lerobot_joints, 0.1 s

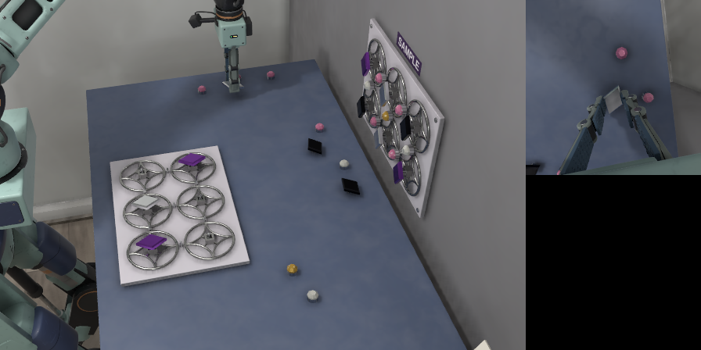R joints -51 64 -34 62 35 63 16, 559 366 50, 0 0 -100, -1 100 0, 31. Torso joints 381. Base. Camera 339 -1037 1010, 15 73 -67, 98 -22 -1
{"j1.pos": -51.0, "j2.pos": 64.1, "j3.pos": -33.8, "j4.pos": 62.5, "j5.pos": 34.7, "j6.pos": 62.5, "j7.pos": 16.5, "grip.pos": 23, "t1.pos": 380.8, "forward.pos": 0.0, "left.pos": 0.0, "turn_left.pos": 0.0}

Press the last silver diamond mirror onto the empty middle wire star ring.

{"j1.pos": -51.4, "j2.pos": 57.4, "j3.pos": -33.9, "j4.pos": 69.8, "j5.pos": 32.2, "j6.pos": 62.1, "j7.pos": 10.7, "grip.pos": 20, "t1.pos": 380.9, "forward.pos": -0.2, "left.pos": -0.2, "turn_left.pos": 0.0}
